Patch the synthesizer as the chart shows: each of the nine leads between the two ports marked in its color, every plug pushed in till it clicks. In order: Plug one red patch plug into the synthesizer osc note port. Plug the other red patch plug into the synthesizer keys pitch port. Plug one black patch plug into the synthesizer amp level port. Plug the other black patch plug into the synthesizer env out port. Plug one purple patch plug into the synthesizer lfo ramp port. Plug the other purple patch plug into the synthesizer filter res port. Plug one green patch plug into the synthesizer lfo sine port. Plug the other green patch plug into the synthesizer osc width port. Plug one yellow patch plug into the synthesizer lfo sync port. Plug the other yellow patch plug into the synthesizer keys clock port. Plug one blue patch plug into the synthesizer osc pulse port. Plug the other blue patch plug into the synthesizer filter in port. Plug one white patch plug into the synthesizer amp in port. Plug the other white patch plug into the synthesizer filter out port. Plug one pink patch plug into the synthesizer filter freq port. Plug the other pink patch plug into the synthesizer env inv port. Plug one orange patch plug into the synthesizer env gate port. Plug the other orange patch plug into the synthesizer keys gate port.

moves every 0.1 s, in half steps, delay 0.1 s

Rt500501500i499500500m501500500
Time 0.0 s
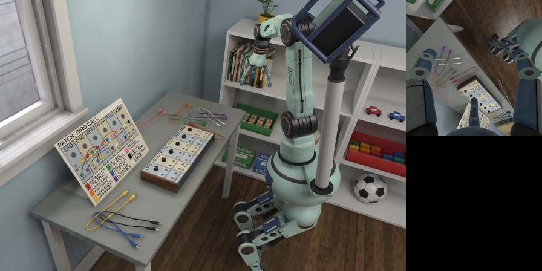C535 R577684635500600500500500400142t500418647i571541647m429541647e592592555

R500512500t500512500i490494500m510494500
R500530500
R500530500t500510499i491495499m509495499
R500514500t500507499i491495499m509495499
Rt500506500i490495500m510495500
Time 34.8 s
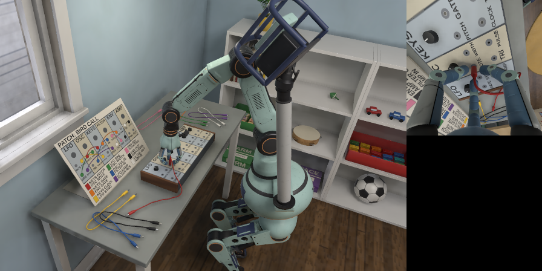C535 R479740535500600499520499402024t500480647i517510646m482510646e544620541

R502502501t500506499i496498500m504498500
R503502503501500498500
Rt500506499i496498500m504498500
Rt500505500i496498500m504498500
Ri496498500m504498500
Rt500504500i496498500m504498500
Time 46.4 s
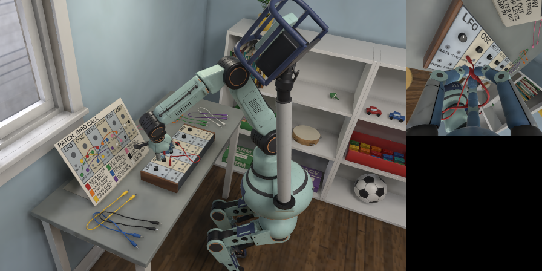C535 R475722530512585552518447583012t500481648i510502646m488503647e534626529

R552526597530478496500
R541540577523484497500
R527550549514490497500
R513550525507496499500
R506540511
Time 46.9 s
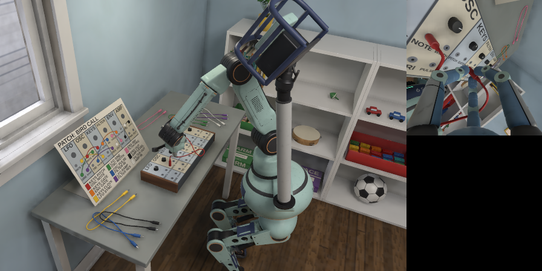C535 R485731550505571570504430571012t500481648i510502646m488503647e538624532

R502528505
R499514502
R502508501
hold
hold
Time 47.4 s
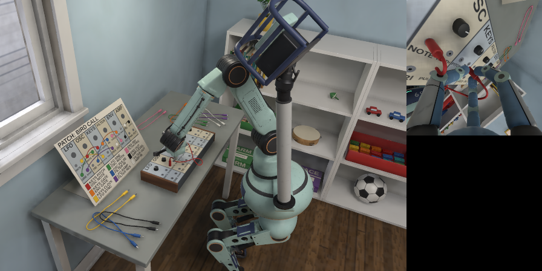C535 R486736551505571570503430571012t500481648i510502646m488503647e535626531

hold
R498508499
R498516499
R498518499
R500514500
R500510500
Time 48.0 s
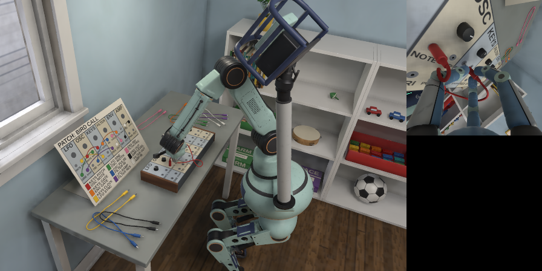C535 R486738551505571570504429571012t500481648i510502646m488503647e533627531

R500508500
R500506500
R500506500
hold
hold
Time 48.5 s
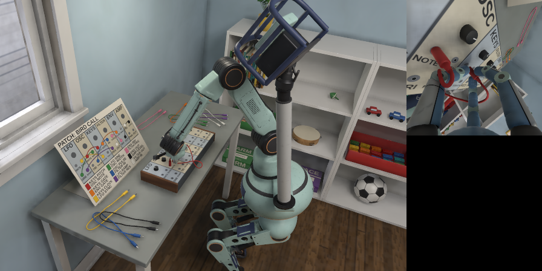C535 R486740551505571570504429571011t500481647i510503646m488503647e532628530

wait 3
R502504501
R502506501
R501508498
R500508500
R500508500
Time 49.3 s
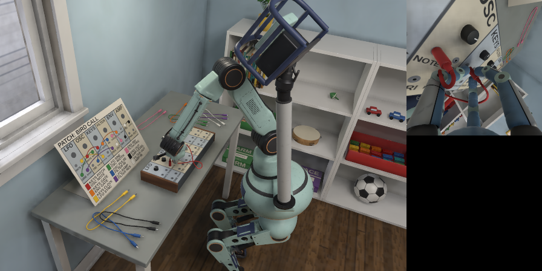C535 R486741551505571570504429571011t500482647i510503646m488503647e531628530

R500508500
hold
hold
hold
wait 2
R501504503492502503500t500497500i509508500m493508500
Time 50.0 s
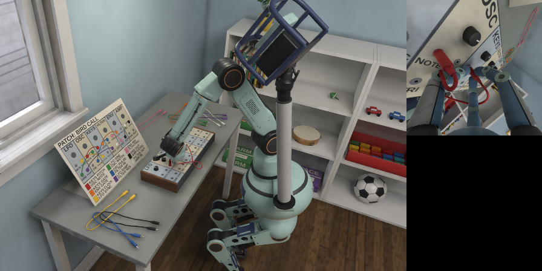C535 R486741551505571571504429571011t500482647i510504646m488504647e531629530

R501502503481506505500i510509500m492509499
R501498507463512505500t500496500i510509500m491509500
R500492509446518509500t500498499i505504500m496503500
R500490509436520511500i500499500m500499500
R500490509433520512500t500504499i497497499m503497499
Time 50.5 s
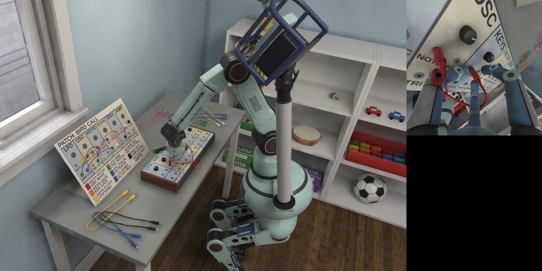C535 R486742551506587549514450586029t500479647i520512646m481512646e538623537

R499492508440520513500t500510497i489493496m510494496
R499494508452516510500t500516494i482490491m517490491
R500496504469510506500t500514493i483490490m517490490
R499498502483504504500t500491503i507504504m493504504
R500498500493502501500t500489504i509505505m490506505
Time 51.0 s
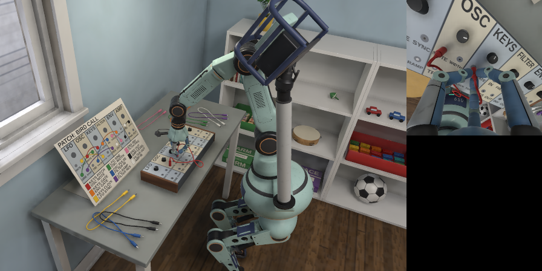C535 R486740552501600503531497595007t500489643i510506643m490505642e549618544

Rt500488504i510506505m489507505
Rt500496501i504503502m493505503
Rt500501500i500500499
Ri498499499
hold
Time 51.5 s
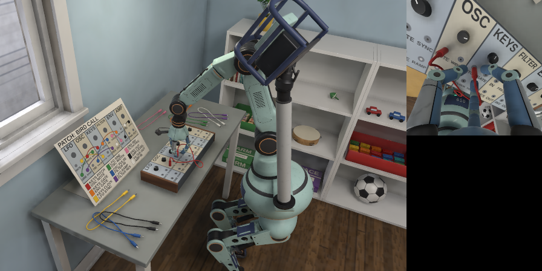C535 R486740551500600500532500595029t500478647i519511647m479512648e549618545

Rm501500500
Rm501499500
Rm502499499
Rm502499499
Rm502499499
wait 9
Rt500506500i496498500m505497500
hold
Rt500506500i496497500m505497500
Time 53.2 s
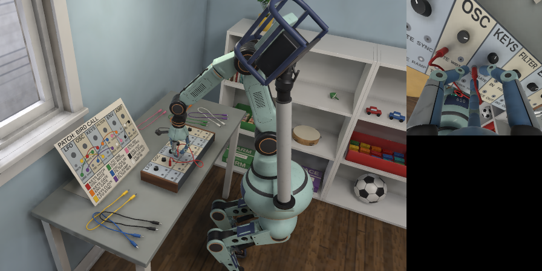C535 R486740551500600500532500595020t500482647i516509647m484509647e549618545

Rt500506500i496497500m505497500
Rt500506500i496497500m505497500
Rt500506500i496498500m505497500
Rt500502499i499499499m502499499
Rt500510495i488493494m513493493
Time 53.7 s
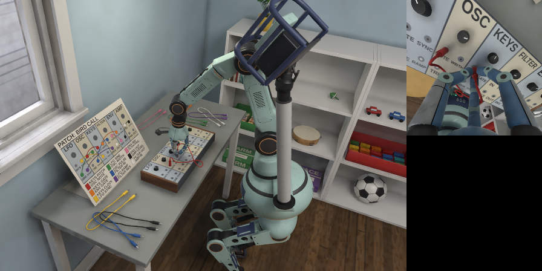C535 R486740551500600500532500595008t500489648i512507648m489506648e549618545

Rt500519489i477487485m523486484
Rt500526484i470482477m530482476
Rt500525484
hold
R500500500
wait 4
R500504500
R501510498
R499516497
R499520497
R500522500
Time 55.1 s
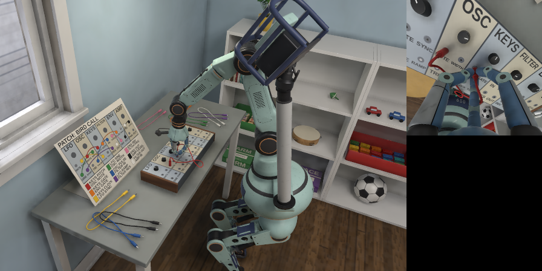C535 R486741551500600500532500595005t500491646i511506647m491505647e548618545

R500522500
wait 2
R500512500
R500508500
R500508500
hold
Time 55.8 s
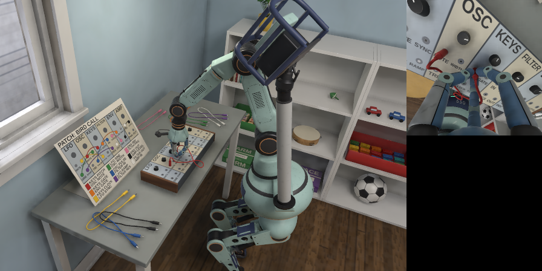C535 R486742551500600500531500595005t500491646i511506646m491505646e547619545

hold
R500506500t500522486i473484479m527484479
R500502500t500511493i483490489m516491489
R500492500t500498498i497498497m501499497
R500480500t500492500i504502500m494503500
R500456500t500493500m494504500
R501440498t500494501i504502501m495504501
R499444493t500498500i502501500
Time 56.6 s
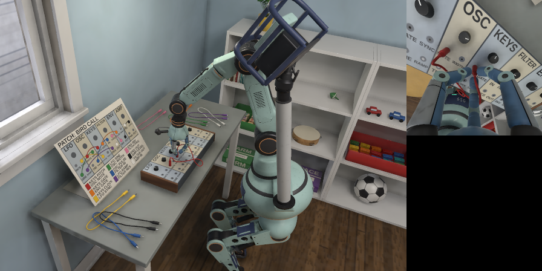C535 R486737551500600500532500595014t500484646i513507646m487507646e551617544

R497446488500496500500m500501500
R494436473498486499500t500501500m501499500
R491422457496474500500i499500500
R487426429494462499500
R484444408491452500500
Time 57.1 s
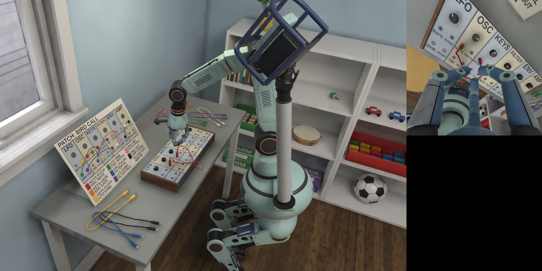C535 R485720545499600499522502598018t500483646i515508646m485509647e561614543

R478466390489444500500
R477486383490438498500
R477498378488434497500
R476502380489432495500
R475502378487430494500
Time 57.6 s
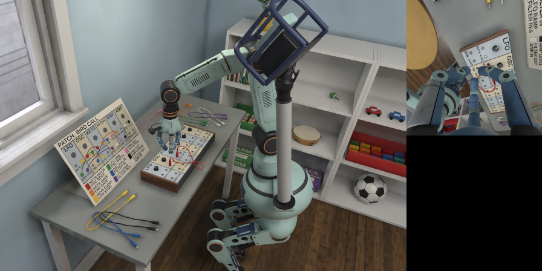C535 R480711520502600492475508597017t500483646i514508646m485508647e555616541

R475506378488430493500
R476514380490432493500
R477526383491434492500
R480554397492438492500
R483580418494446493500
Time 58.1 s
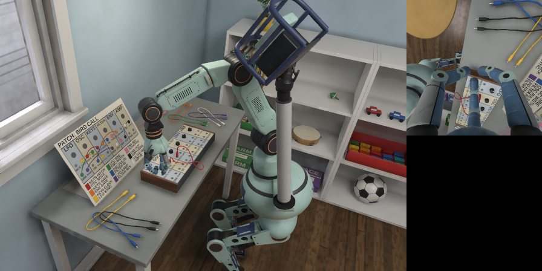C535 R473713484517598489420520557017t500483646i514508646m485508647e536625528

R490594448494456493500
R495596472496464494500
R497584486497476497500
R499562493498488499500
R499542497499494502500
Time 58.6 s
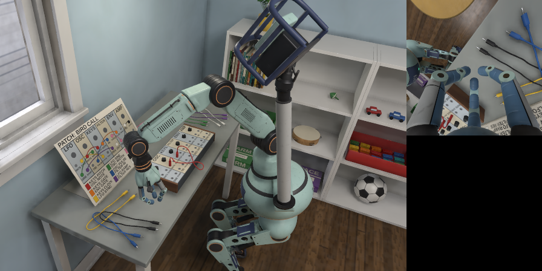C535 R470736471526596494406527521017t500483646i514508646m485508647e521640516

R499524497
R501514498500500500500
hold
hold
hold
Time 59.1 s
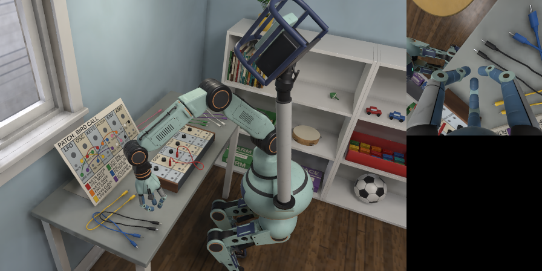C535 R470743470526596495406527519017t500483646i514508646m485508647e519643514

R501516487
R500532474
R501544468
R501550472
R501546483
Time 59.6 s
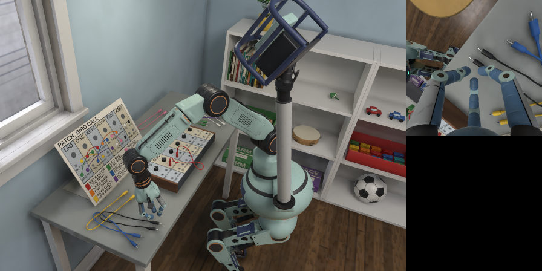C535 R471749466527596495406527519017t500483646i514508646m485508647e517646511

R501538494
R501526498
R500516500
R500508500
R500506500
